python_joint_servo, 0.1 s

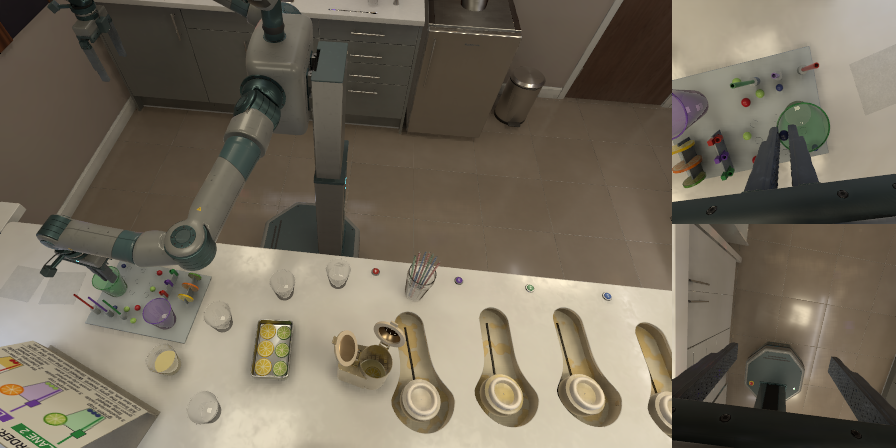R joints 112 12 -90 79 -70 98 -112, 622 2 396, 0 0 -100, 0 -100 0, 128. L joints 48 81 -49 90 84 -89 -93, 495 649 125, 0 -1 -100, 98 -18 0, 13. Torso joints 845. Base. Camera -222 1100 1202, 4 -55 -83, -100 -9 1
right.servo_j([1.952, 0.214, -1.578, 1.382, -1.218, 1.710, -1.950])
right.gripper.move(0.128)
left.servo_j([0.832, 1.414, -0.851, 1.579, 1.473, -1.556, -1.628])
left.gripper.move(0.013)
torso.move(0.845)
base.move(0.000, 0.000, 0.000)

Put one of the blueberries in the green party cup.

right.servo_j([1.954, 0.216, -1.576, 1.387, -1.216, 1.710, -1.946])
left.servo_j([0.881, 1.344, -0.848, 1.533, 1.423, -1.604, -1.621])
left.gripper.move(0.011)
